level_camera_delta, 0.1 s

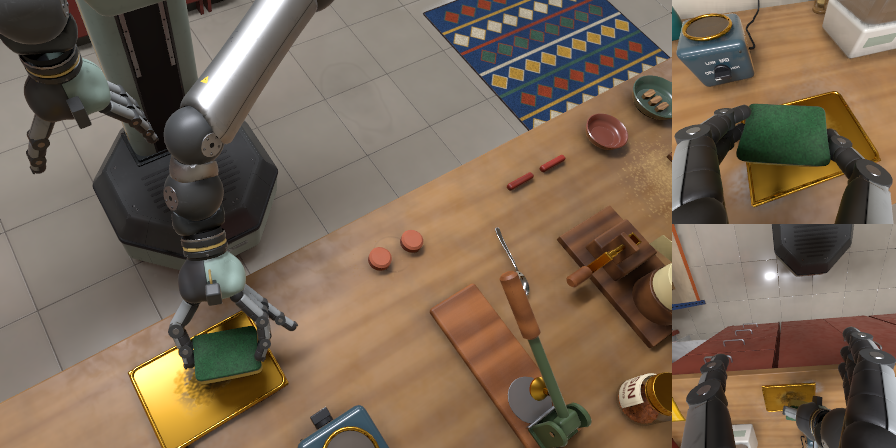R -263 637 441, 0 100 0, 85 0 53, 126, tips 0 -75 145, 23 74 147, 0 74 147, -23 74 147. L -67 780 197, 21 64 -74, -97 7 -22, 85, tips 0 54 145, 23 -45 147, 0 -49 147, -23 -98 133. Camera 849, 10 88 46, 99 -12 0

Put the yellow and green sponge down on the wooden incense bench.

R500500500 L533490525500482500484t500497500i500501500m500504500r500498498
